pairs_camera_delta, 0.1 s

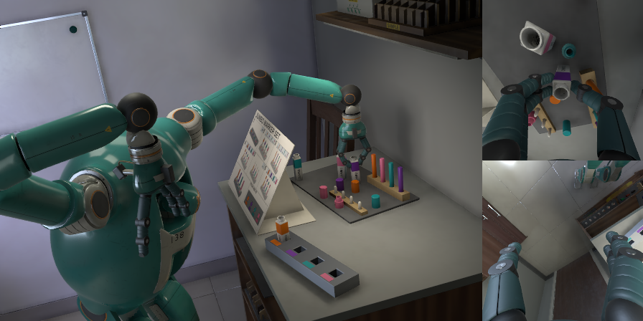R -151 130 1045, 15 92 37, 37 -40 84, 126, tips 0 -75 146, 12 74 147, -12 74 147. L 386 4 1840, 14 92 38, 99 -14 -3, 22, tips 0 19 145, 12 -20 146, -12 -20 146. Base. Camera 832, -14 -92 -37

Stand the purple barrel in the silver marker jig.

L: position x=-2 y=-10 z=-6 rotation rx=+0.1 ry=+0.5 rz=+0.2 grip=-16 thumb thumb_x=+0 thumb_y=-18 thumb_z=-7 index index_x=+0 index_y=+14 index_z=-5 middle middle_x=+0 middle_y=+15 middle_z=-5 | base forward=+0 left=+0 turn_left=+0.0
